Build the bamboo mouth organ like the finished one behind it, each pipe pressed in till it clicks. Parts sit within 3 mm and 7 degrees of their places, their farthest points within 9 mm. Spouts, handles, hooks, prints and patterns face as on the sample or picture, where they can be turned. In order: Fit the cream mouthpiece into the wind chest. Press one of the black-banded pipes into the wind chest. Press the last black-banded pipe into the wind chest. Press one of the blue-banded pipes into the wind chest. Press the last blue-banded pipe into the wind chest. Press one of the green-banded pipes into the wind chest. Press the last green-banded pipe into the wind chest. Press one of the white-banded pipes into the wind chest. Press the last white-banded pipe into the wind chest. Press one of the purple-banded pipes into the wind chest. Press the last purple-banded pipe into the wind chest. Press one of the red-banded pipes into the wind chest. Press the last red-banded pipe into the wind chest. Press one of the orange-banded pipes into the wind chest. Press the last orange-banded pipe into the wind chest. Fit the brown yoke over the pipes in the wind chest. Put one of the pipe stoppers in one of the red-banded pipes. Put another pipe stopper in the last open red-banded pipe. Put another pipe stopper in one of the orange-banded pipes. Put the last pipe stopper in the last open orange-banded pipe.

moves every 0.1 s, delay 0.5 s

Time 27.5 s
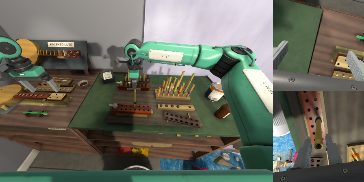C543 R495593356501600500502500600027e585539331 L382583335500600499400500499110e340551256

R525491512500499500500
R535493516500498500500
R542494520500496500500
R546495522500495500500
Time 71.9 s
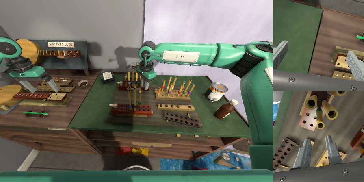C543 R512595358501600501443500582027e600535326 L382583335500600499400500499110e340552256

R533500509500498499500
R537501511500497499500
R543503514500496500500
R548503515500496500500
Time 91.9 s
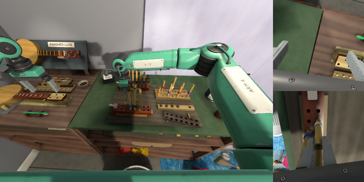C543 R479608356500600500485500599014e569538334 L382583335500600499400500499110e340552256

R501488498
R501480498e498489498
R500474500e497486497
R499470503e496487497
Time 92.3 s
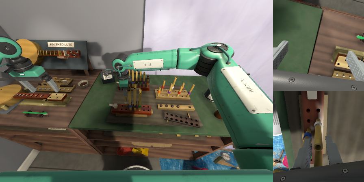C543 R480609356501600500485500599027e569538334 L382583335500600499400500499110e340551256

R501469507e497488497
R506471511
R516479515
R525486517
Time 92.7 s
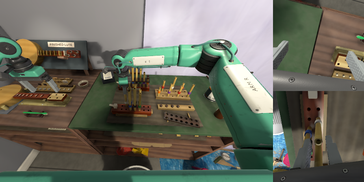C543 R480603356501600500485500599027e569535333 L382583335500600499400500499110e340552255

R537493519
R545499520
R550504520
R550506519
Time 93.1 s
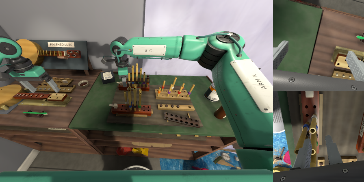C543 R481590361501600500485500599027e569529332 L382583335500600499400500499110e340552256

R550507519
R550508519e529506492
R550508519
R550507519
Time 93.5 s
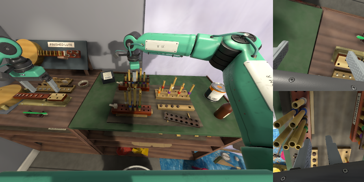C543 R497589370501600500485500599027e579529330 L382583335500600499400500499110e340552256

R550507519
R550508519
R551508519
R550508518
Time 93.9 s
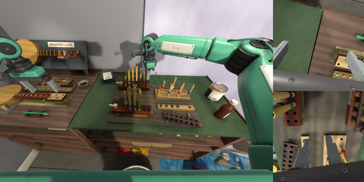C543 R518592379501600500485500599027e594532327 L382583335500600499400500499110e340551255

R550507518501500500500e515506493
R549507518
R548508518
R544511517
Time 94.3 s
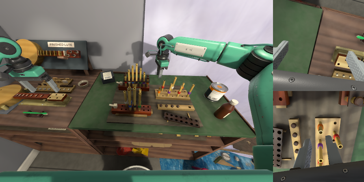C543 R539596388501600500485501599027e605536323 L382583335500600499400500499110e339552255

R537514514
R527515510
R515517505
R507518501
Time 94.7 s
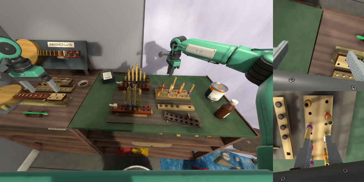C543 R561599397501600500485500599027e613539320 L381583335500600499400500499110e339552255

R502517499
R501514499
R500507499
hold
